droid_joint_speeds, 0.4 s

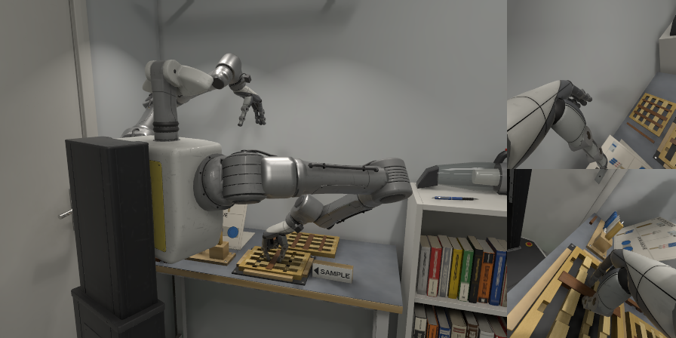R joints 75 51 -102 104 -59 30 109, 451 -47 36, 4 5 -100, -32 95 4, 12, tips 15 31 133, 18 70 135, 7 48 67, -11 47 60. L joints 99 65 -53 122 86 -100 78, 571 153 501, 0 0 -100, -100 0 0, 104, tips 9 10 133, 25 -112 135, 6 -113 135, -11 -113 131. Torso joints 695. Base. Camera -499 -770 602, 74 64 -20, 65 -76 -1

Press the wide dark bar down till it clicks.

[0.03, 0.01, 0.00, 0.02, 0.01, 0.01, 0.02, 0.96, 0.002, 0.017, 0.002, -0.002, -0.015, 0.000, -0.002, -0.003, 0.033, 0.000, -0.010, 0.027, 0.00, 0.00, 0.00, 0.00, 0.00, 0.00, 0.00, 0.00, 0.000, 0.000, 0.000, 0.000, 0.000, 0.000, 0.000, 0.000, 0.000, 0.000, 0.000, 0.000, 0.000, 0.000, 0.000, 0.000]
